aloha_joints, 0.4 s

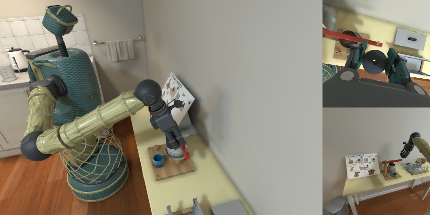R joints 88 40 119 75 83 92 -4, 949 -267 283, 32 25 -91, 61 -79 -1, 55. Torso joints 541. Camera 1162 -769 767, -41 74 -53, 89 45 -4
[1.533, 0.695, 2.073, 1.313, 1.450, 1.607, -0.077, 0.50, 0.541]

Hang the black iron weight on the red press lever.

[1.546, 0.637, 2.052, 1.232, 1.435, 1.586, -0.094, 0.27, 0.541]
